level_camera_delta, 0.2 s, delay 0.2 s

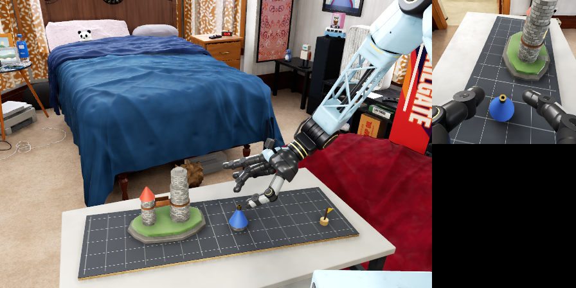R 96 584 847, -76 58 -29, -37 -1 93, 54, tips 0 -40 175, 30 119 162, 0 37 178, -30 124 157. Camera 706, 1 45 89, 100 -2 0

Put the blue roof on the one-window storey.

R492533496500500500483t500509500i500505496m500489499r500499501
